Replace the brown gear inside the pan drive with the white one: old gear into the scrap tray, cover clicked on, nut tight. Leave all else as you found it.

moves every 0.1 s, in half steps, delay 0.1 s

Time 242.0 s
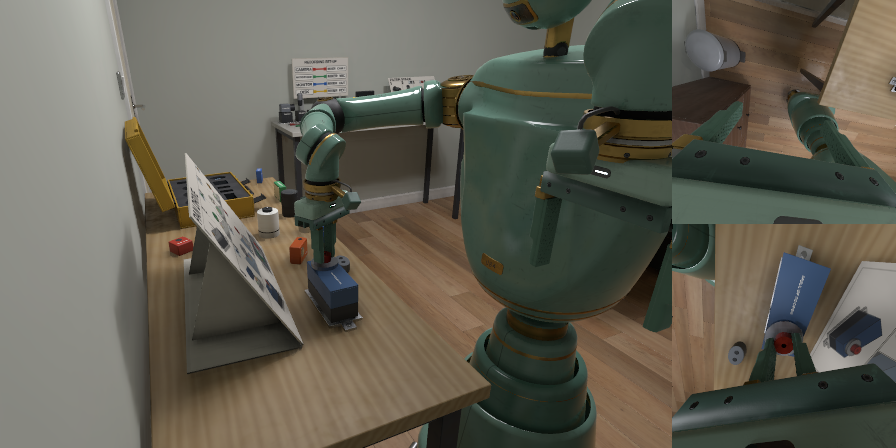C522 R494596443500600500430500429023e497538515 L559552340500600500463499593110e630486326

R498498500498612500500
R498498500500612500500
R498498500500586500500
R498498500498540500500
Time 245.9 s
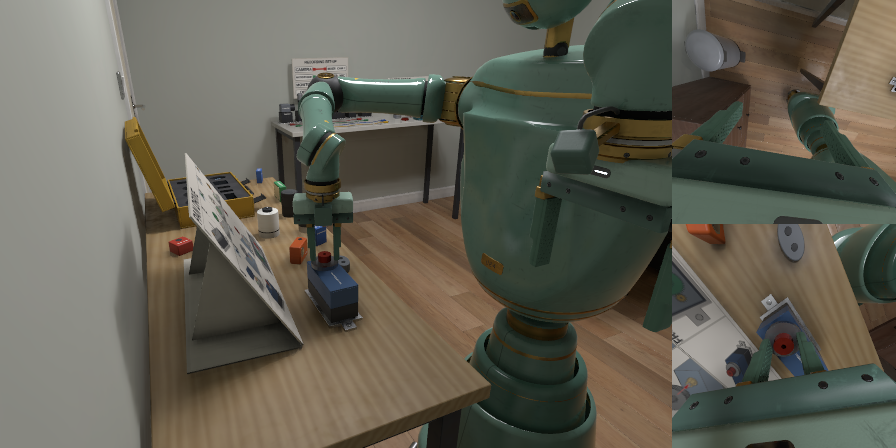C522 R494596443500600500599500512035e496523513 L559552340500600500463499593110e630486326

R502498500500390500500
R502498500500390500500
R500500500500390500500
R500500500500388500500
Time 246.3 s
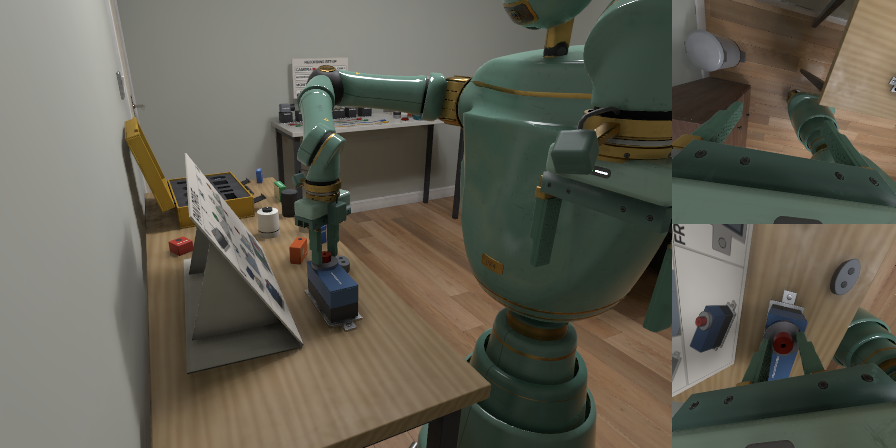C522 R494596443500600500558500582035e496519512 L559552340500600500463499593110e630486326

R500498500500390500500
R502498500500388500500
R502500502500388500500
R500500502498390500500
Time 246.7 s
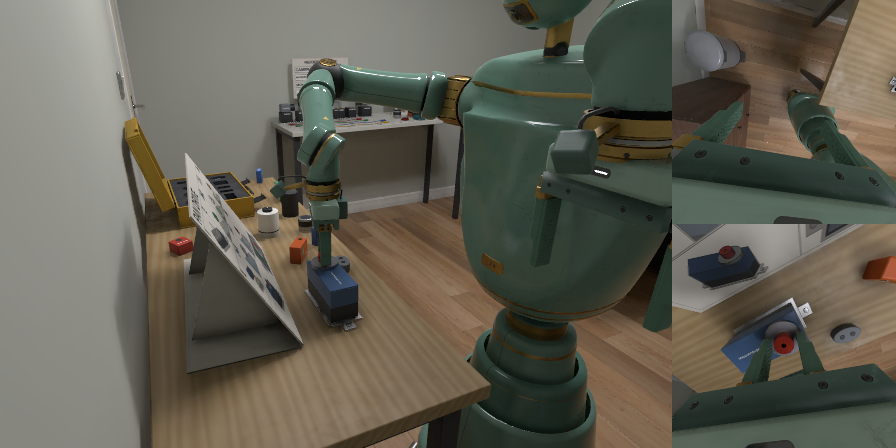C522 R494596443500600500477500597035e496515510 L559552340500600500463499593110e630486326

R500498500500400500500
R500498500500438500500
hold
hold
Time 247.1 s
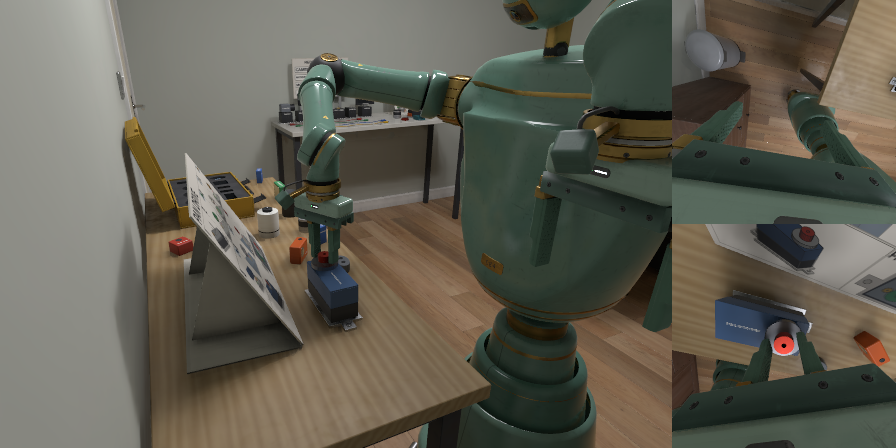C522 R494596443500600500421500562035e497513510 L559552340500600500463499593110e630486326

R502500500500502500465
hold
hold
hold
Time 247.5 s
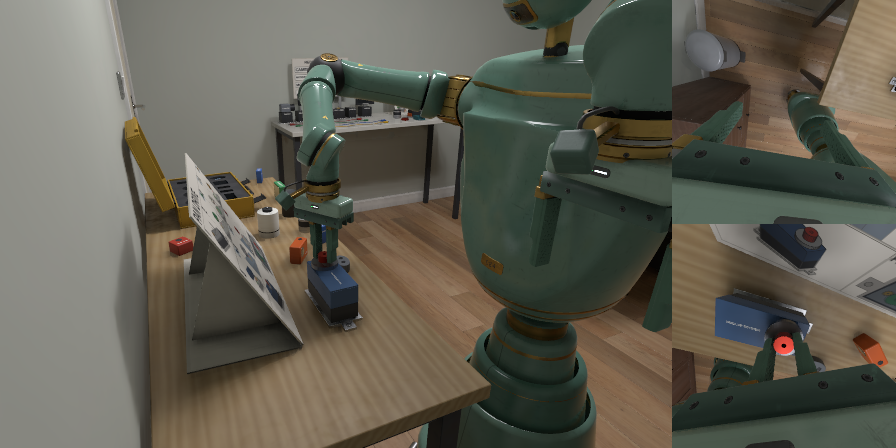C522 R494596443500600500421500561025e497513510 L559552340500600500463499593110e630486326

hold
R502498500500528500500
R502500500500574500500
R500500500500602500500
R500498500500610500500
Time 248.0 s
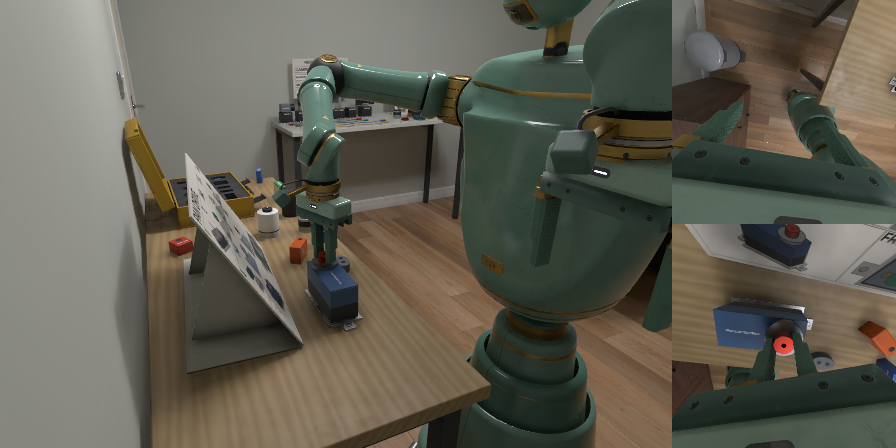C522 R494596443500600500439500579025e497514510 L559552340500600500463499593110e630486326

R500498500502610500500
R500498500502612500500
R500498502500612500500
R500498502500612500500
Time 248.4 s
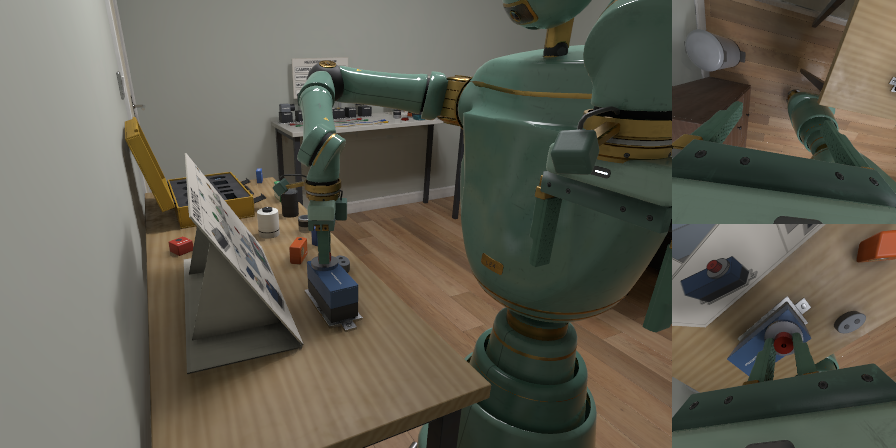C522 R494596443500600500517500598025e496517511 L559552340500600500463499593110e630486326

R500498502500610500500
R500498502500612500500
R500498502500610498500
R500498502500610498500
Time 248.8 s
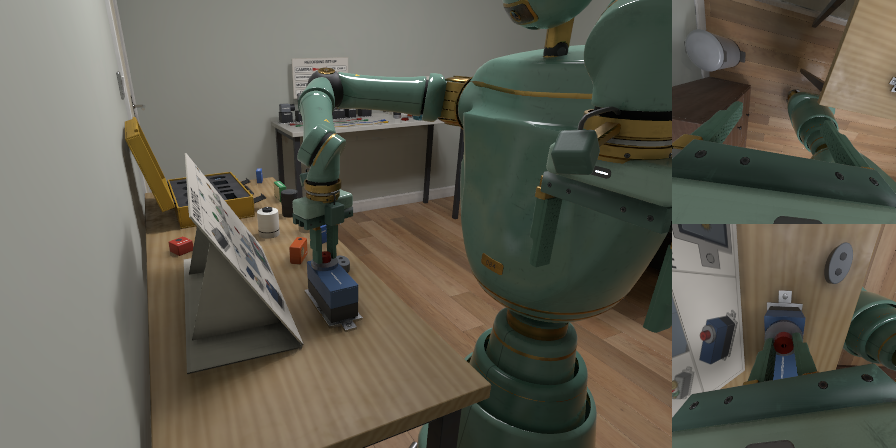C522 R494596443500600500585500553024e496521512 L559552340500600500463499593110e630486326

R502498502500612498500
R502498502500612500500
R502498502500610498500
R502498502500610498500
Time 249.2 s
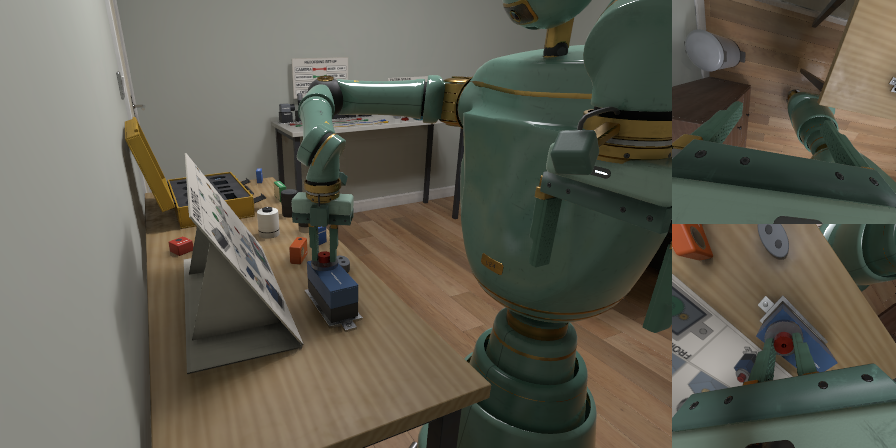C522 R494596443499600500596501473024e496525514 L559552340500600500463499593110e630486326

R502498502500612498500
R502498502500612498500
R502498502500612498500
R502498502500610498500
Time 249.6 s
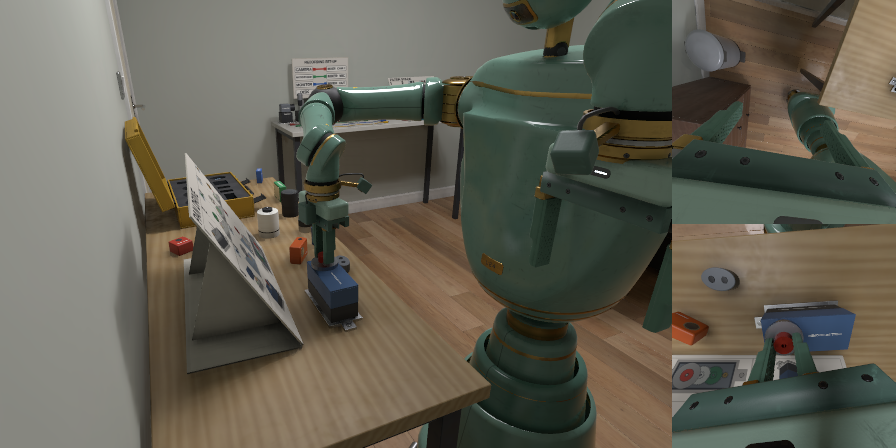C522 R493596443500600500544500410024e496530515 L559552340500600500463499593110e630486326

R502498502500610498500e502518502
R502498500500612498500
R502498500500612498500
R502498500498612500500
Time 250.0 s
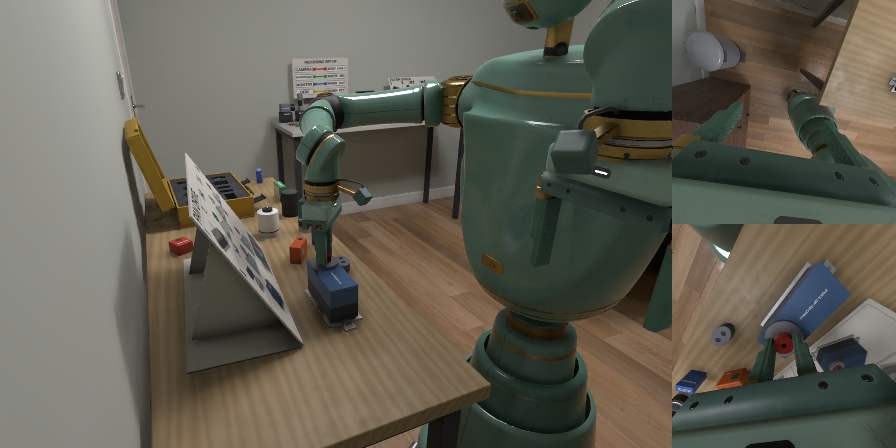C522 R494596443500600500463500407024e496535515 L559552340500600500463499593110e630486325

R502498500500612500500
R500498500500610498500
R500498500498610500500
R500498500498610500500
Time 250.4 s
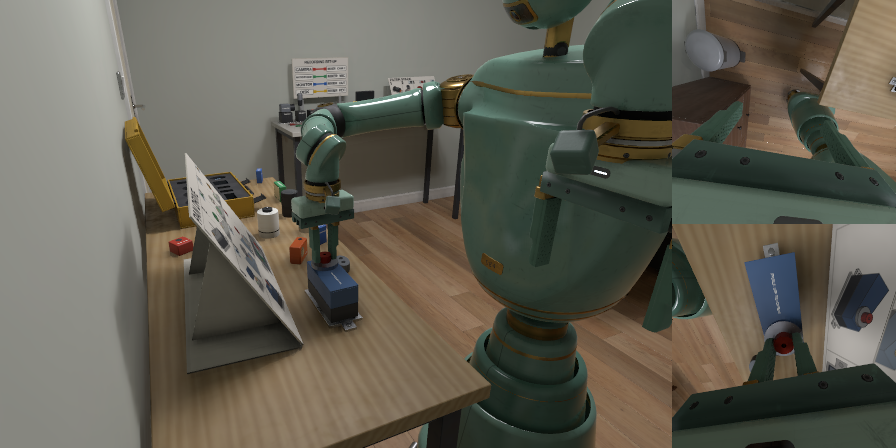C522 R494596443500600500406500465024e497541515 L559552340500600500463499593110e630486325

R500498500500582500500
R500498500500538500500
hold
hold
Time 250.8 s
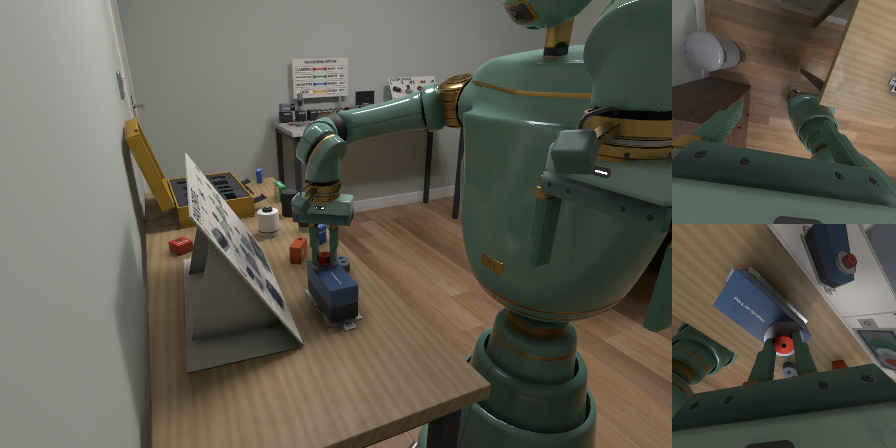C522 R494596443500600500402500522024e498545515 L559552340500600500463499593110e630486325

R500498500500498500510
R500498500500492500500
R500498500500456500500
R502500500500418500500
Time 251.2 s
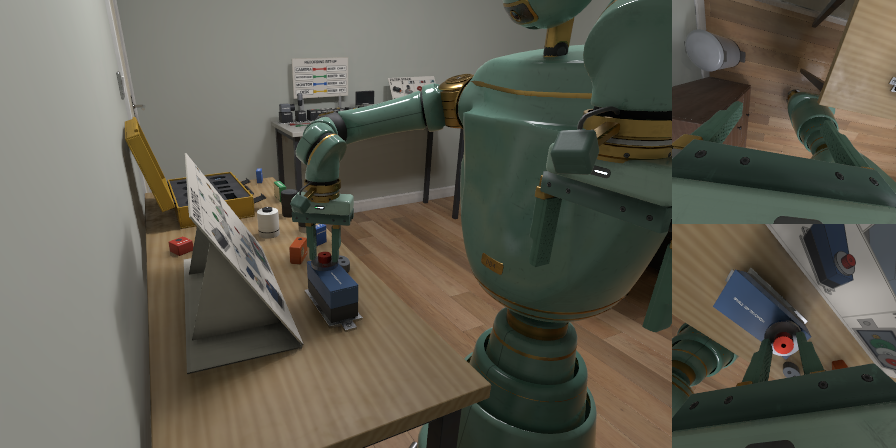C522 R494596443500600500402500520034e498545515 L559552340500600500463499593110e630486325

R502500500500400500500
R502498500498394500500
R500498500500394500500
R502498502500396500500
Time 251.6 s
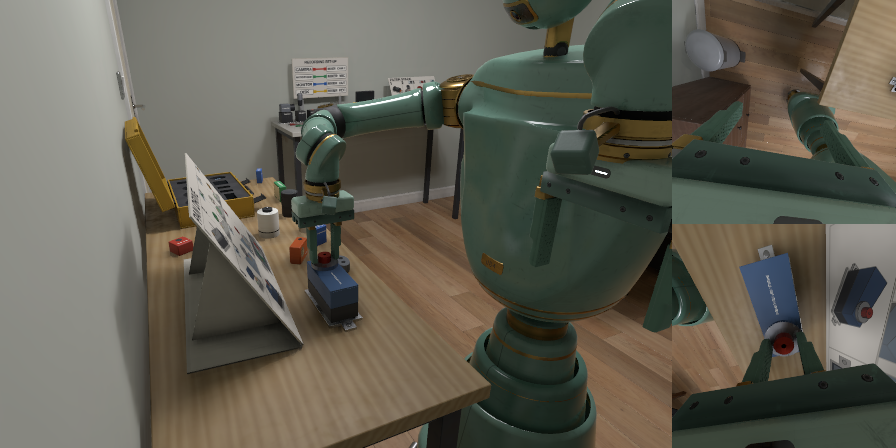C522 R494596443500600500412500453034e497540515 L559552340500600500463499593110e630486325

R502498500500396500500
R502500500500396500500
R500500500500396500500
R500498500498396500500
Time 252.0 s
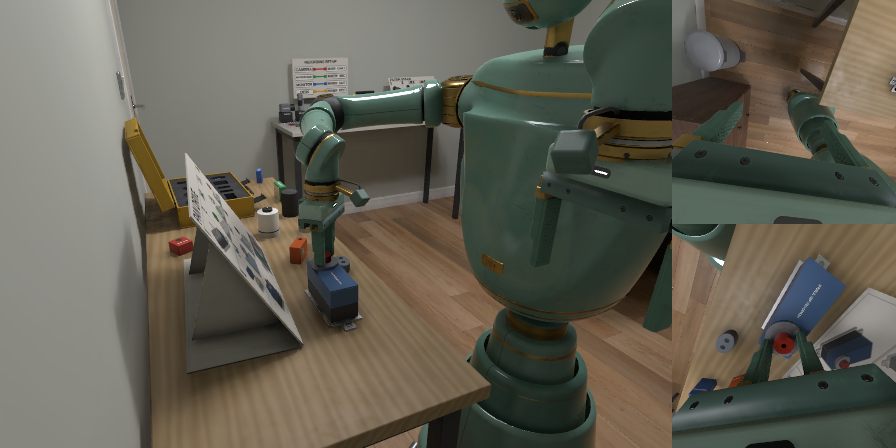C522 R494596443500600500471500404034e496534515 L559552340500600500463499593110e630486325

R502498500498396500500
R502498502500396502500
R502500502500394502500
R500500500500396500500
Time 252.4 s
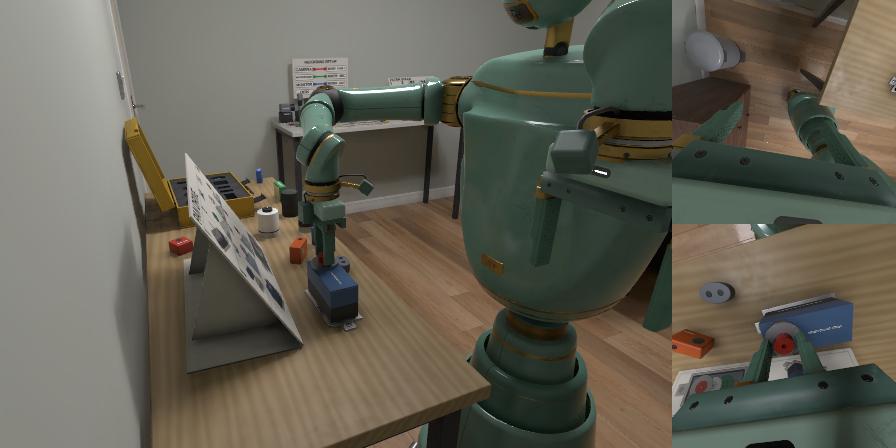C522 R494596443500600500547500412034e496529514 L559552340500600500463500593110e630486325

R500498500500394500500
R500498500498396500500
R502498500498396500500
R502498500500396500500
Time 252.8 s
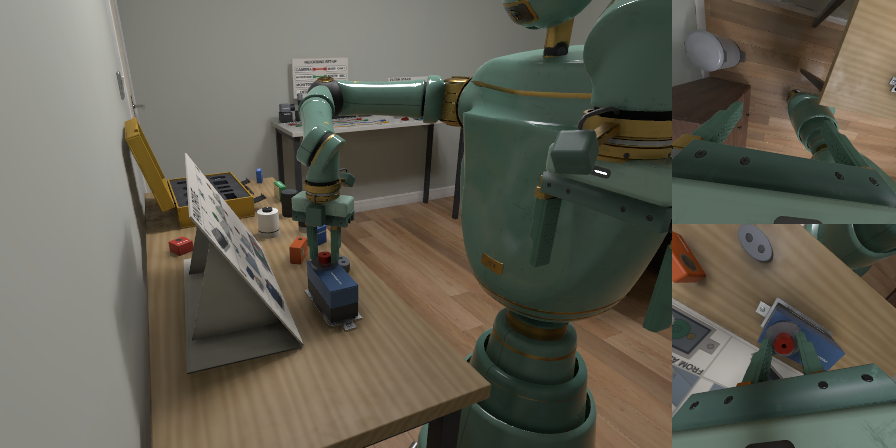C522 R494596443500600500596500472034e496525513 L559552340500600500463499593110e630486325

R502500502500396500500
R500500500500396500500
R500500500500394500500
R500498500500404500500
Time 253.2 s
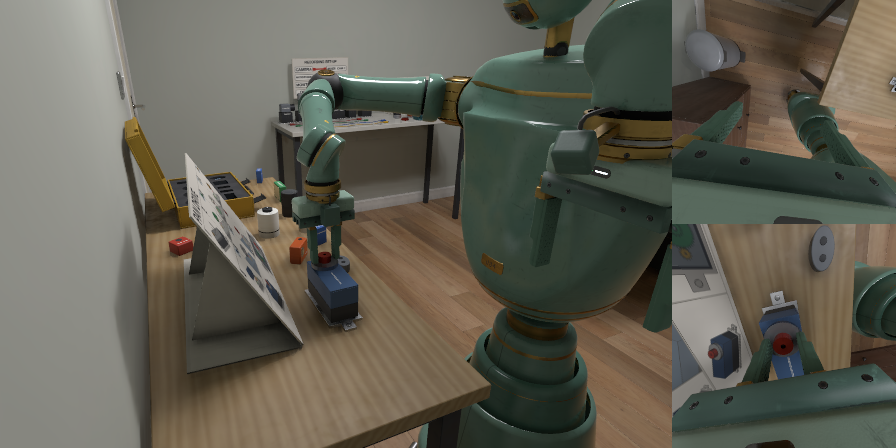C522 R494596443500600500588500548034e496521512 L559552340500600500463499593110e630486325

R502498502500440500500
hold
hold
R500500500
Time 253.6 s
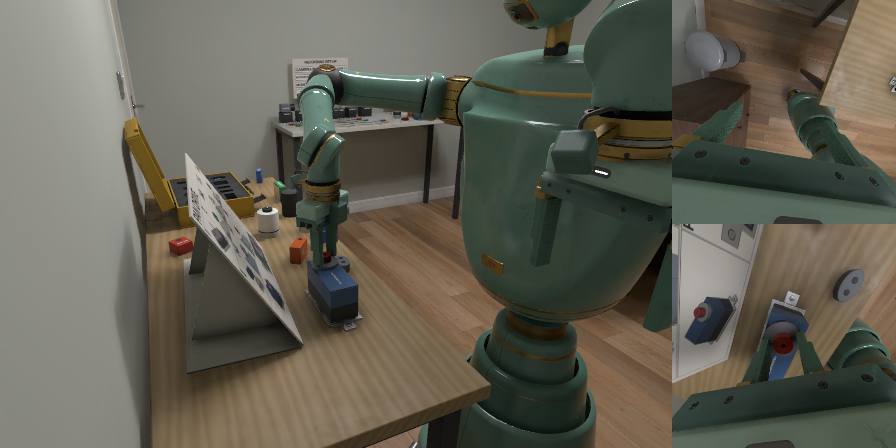C522 R494596443500600501557500582034e496519512 L559552340500600500463499593110e630486325

R500500500500500500465
hold
hold
hold
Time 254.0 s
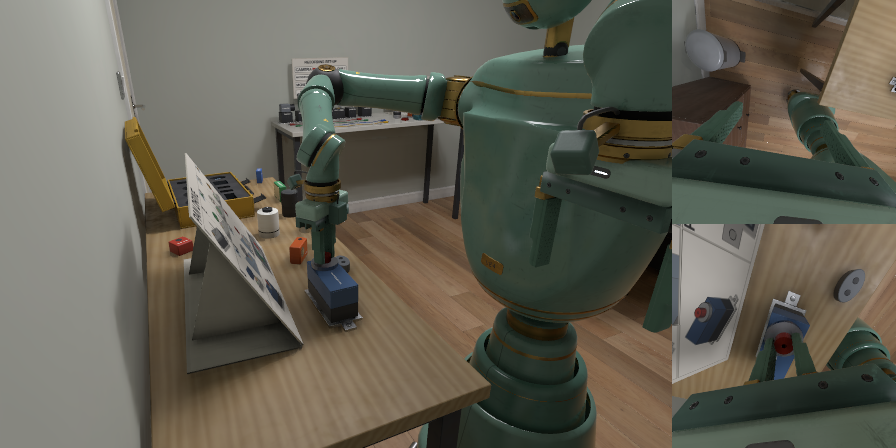C522 R494596443500600500557500582023e496519512 L559552340500600500463499593110e630486325

R502500500500508500500
R502498500500546500500
R502498500500586500500
R502498502500606500500
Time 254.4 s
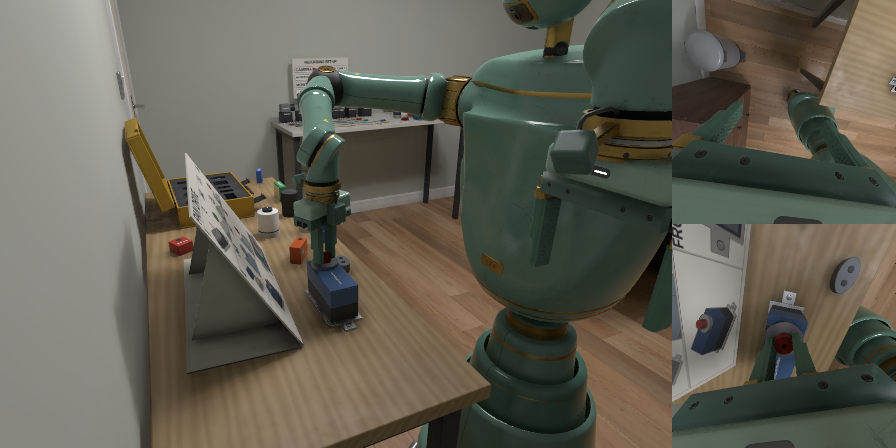C522 R494596443500600501574500567023e496519512 L559552340500600500463499593110e630486325

R502498502500610500500
R502498500500610500500
R502498500500610500500
R502498500500610500500
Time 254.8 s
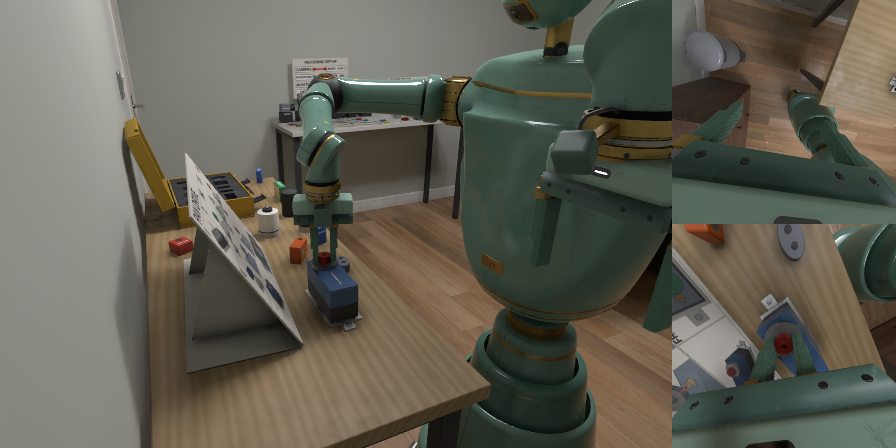C522 R494596443500600500600500491023e496524513 L559552340500600500463499593110e630486326

R502498500500608500500
R502498500500608498500
R502498500500612498500
R502498500500614500500
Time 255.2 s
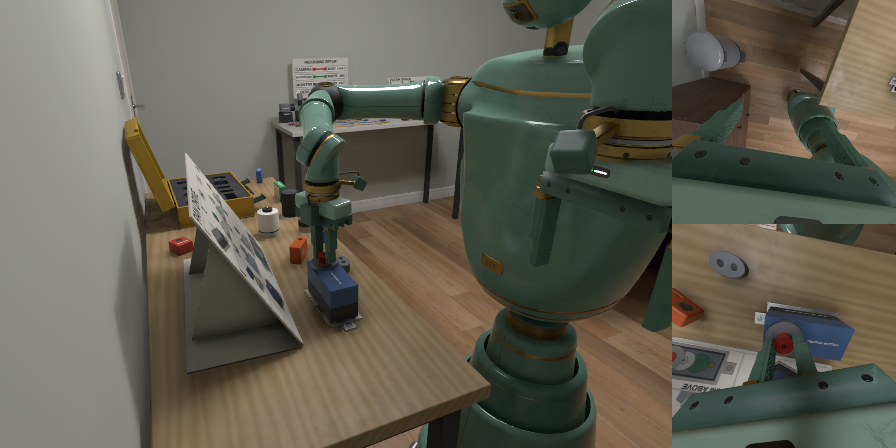C522 R494596443500600500563500422025e496528514 L559552340500600500463499593110e630486325

R500498500500612500500e502516504
R500498500500594500500
R500498500500576500500
R502500500500558500500
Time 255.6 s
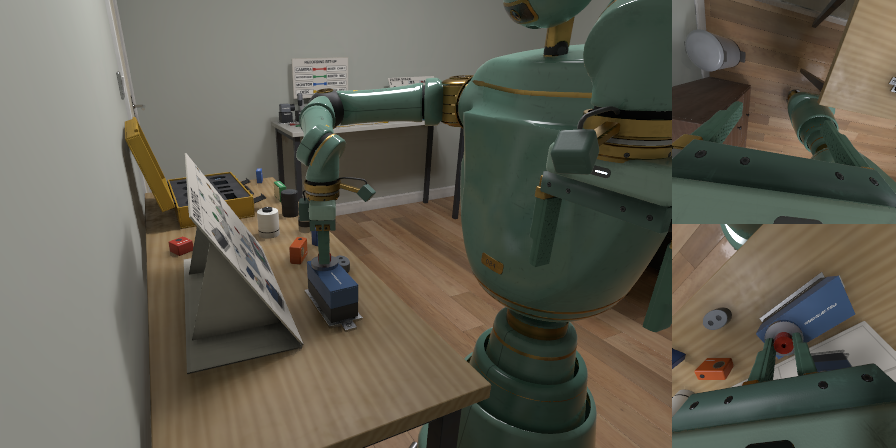C522 R494596443500600500494500400025e496532515 L559552340500600500463499593110e630486325

R500500500500544500500
R500500500500532500500
R502500500500522500500
R502500500500512500500
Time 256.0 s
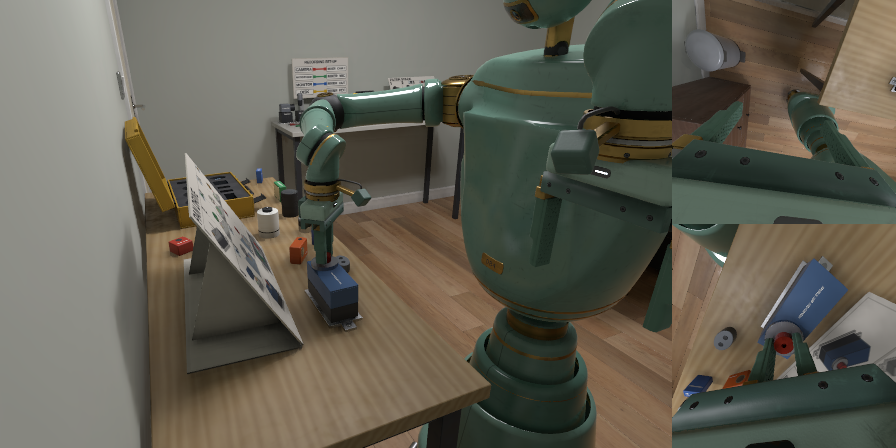C522 R494596443500600500465500406024e496534515 L559552340500600500463499593110e630486325

hold
hold
R500500500498540500500
R500500500498582500500
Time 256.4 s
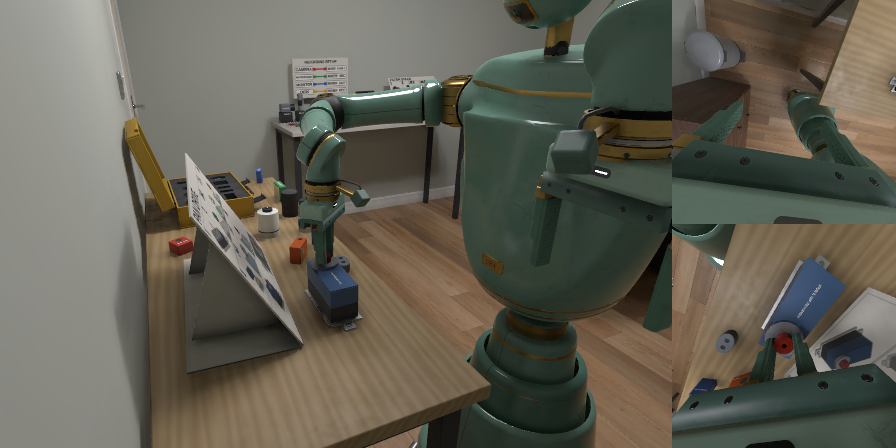C522 R494596443500600500458500409024e496535515 L559552340500600500463499593110e630486325

R500498500500598498500
R500498500500598498500
R500500500500588500500
R500500500500574500500
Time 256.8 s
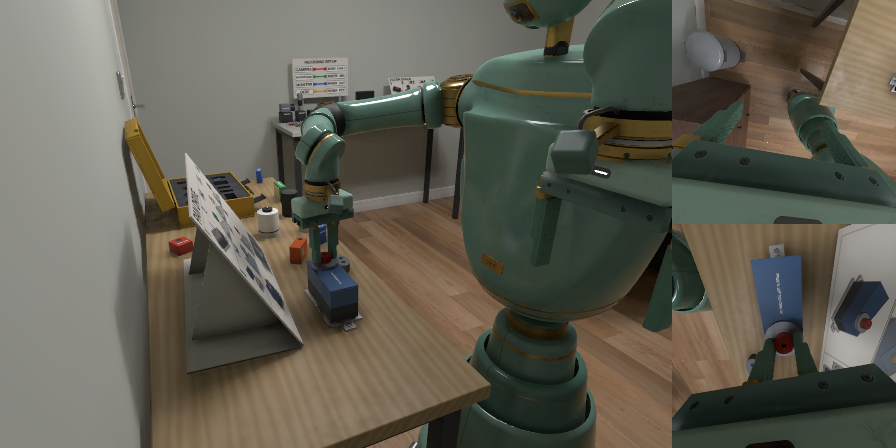C522 R494596443500600500410500457025e497539515 L559552340500600500463499593110e630486325

R500500500500556500500
R500500500500542500500
R500500500500532500500
R500500500500524500500
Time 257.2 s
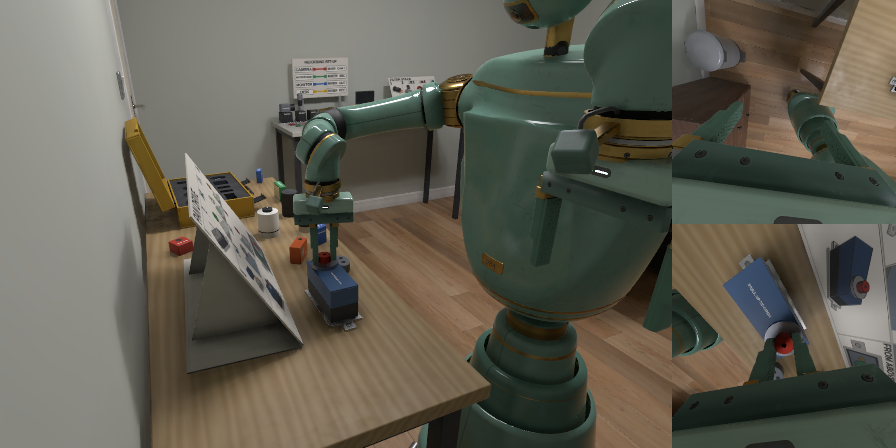C522 R494596443500600500400500494024e498543515 L559552340500600500463499593110e630486325

hold
hold
R500500502500504500536
hold
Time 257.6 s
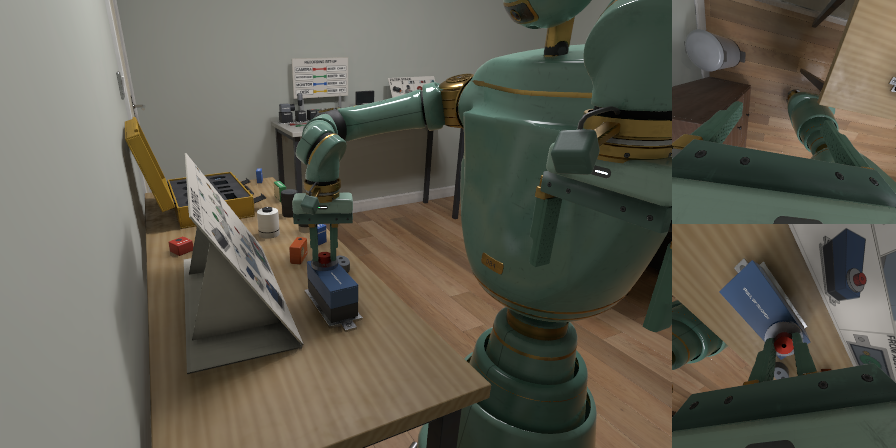C522 R494596443500600500400500501024e498543515 L559552340500600500463499593110e630486325

hold
hold
R502496500
R502482500
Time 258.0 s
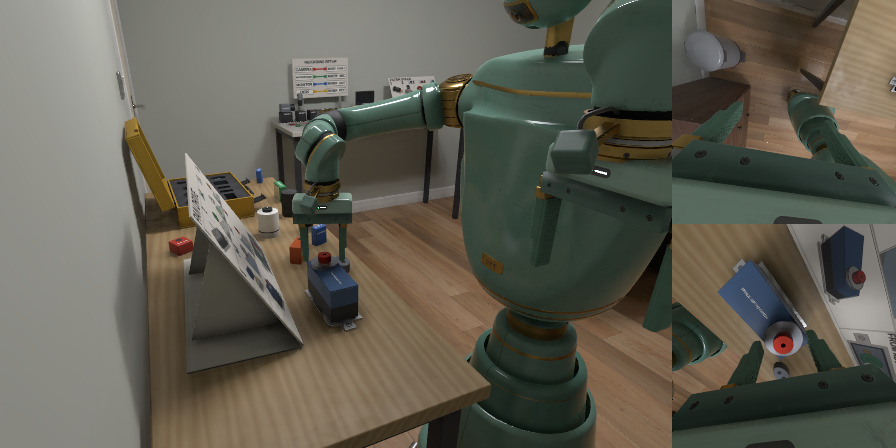C522 R494596443500600500400500502060e498543516 L559552340500600500463499593110e630486325

R500464500
R502444502
R504428504
R505420508
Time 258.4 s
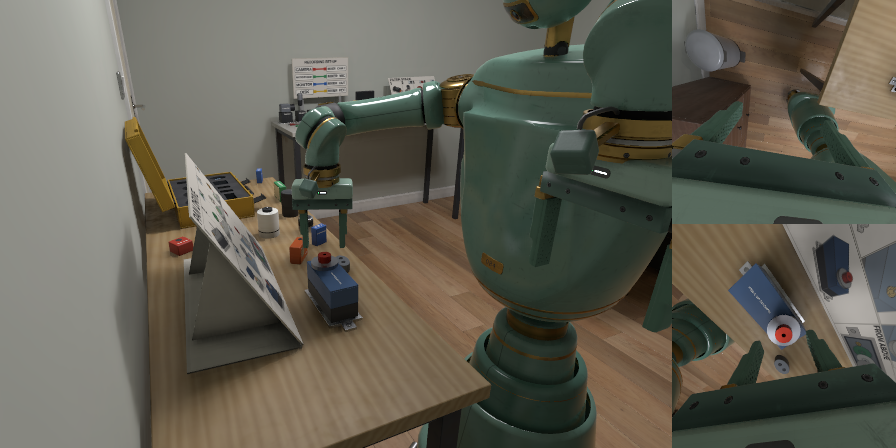C522 R494587443500600499400500502060e497539516 L559552340500600500463499593110e630486325

R505418514
R506422519502500500500
R508426519
R507442515
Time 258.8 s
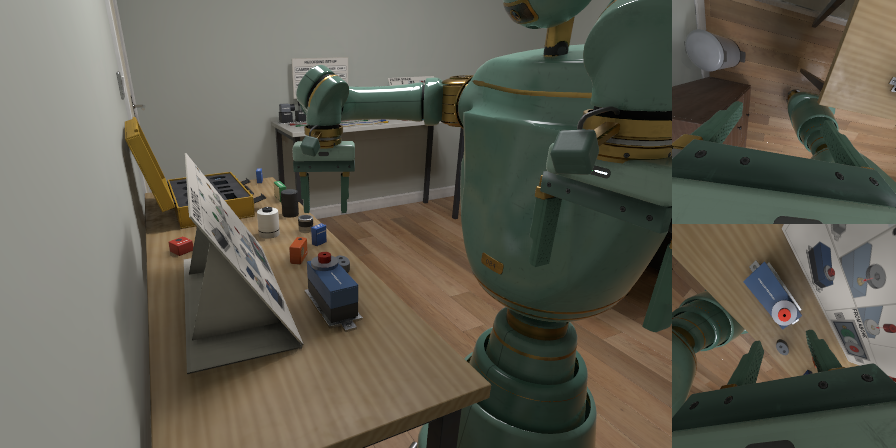C522 R495570446500600500400500502060e497529517 L559552340500600500463499593110e630486325

R505460510
R502480504
hold
R502498500
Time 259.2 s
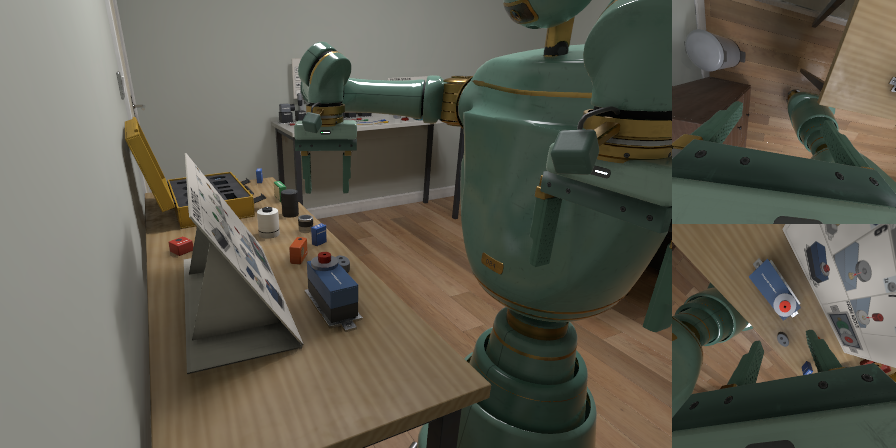C522 R496563448500600500400500502060e497524519 L559552340500600500463499593110e630486325

hold
hold
hold
R500500500
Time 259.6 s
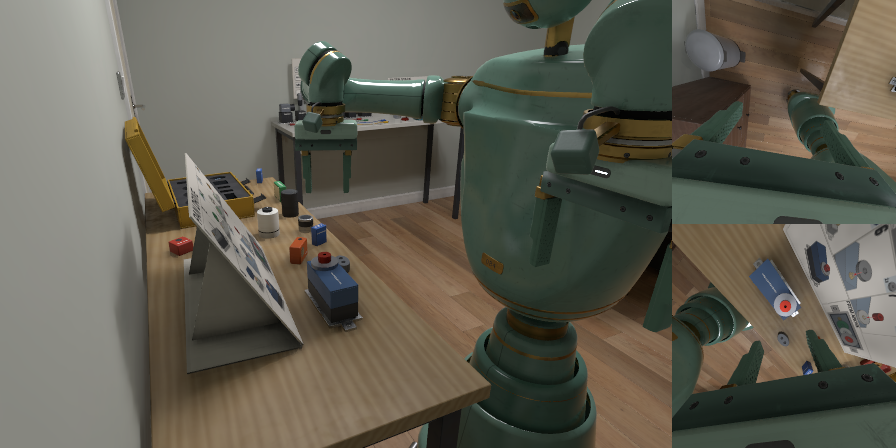C522 R496562448500600500400500502060e497524519 L559552340500600500463499593110e630486325

hold
hold
hold
hold
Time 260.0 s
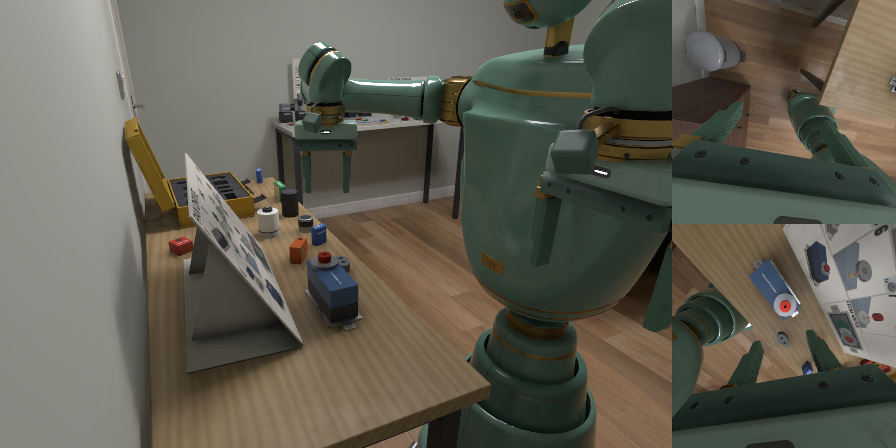C522 R496563448500600500400500502060e497524519 L559552340500600500463499593110e630486325

done
